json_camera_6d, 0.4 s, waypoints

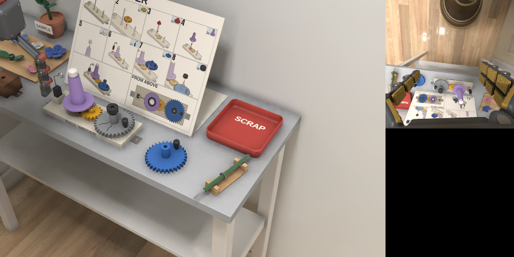R -337 -81 952, 0 73 68, -93 -25 27, 132. Base. Camera 873, 0 -73 -68
{"arm": {"position": [-0.337, -0.081, 0.952], "rotation": [-0.370, 0.631, -0.681, -0.929, -0.250, 0.273], "gripper": 0.132}, "base": [0.000, 0.000, 0.000]}

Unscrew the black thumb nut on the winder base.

{"arm": {"position": [-0.333, -0.082, 0.956], "rotation": [-0.370, 0.628, -0.684, -0.929, -0.251, 0.272], "gripper": 0.132}, "base": [0.051, -0.033, 0.000]}
